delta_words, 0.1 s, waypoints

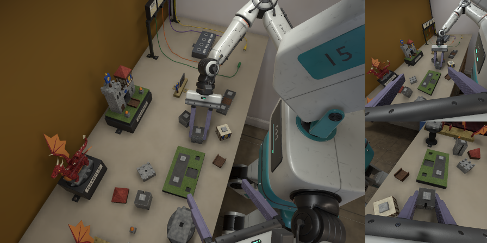R 57 839 474, -13 76 -64, -98 -1 19, 44. L 84 576 170, -30 47 83, 95 11 29, 128. Base. Camera 1715, 0 84 54, 100 0 0

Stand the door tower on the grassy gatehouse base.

R up 46 tipaway 0 close 10 L right 0
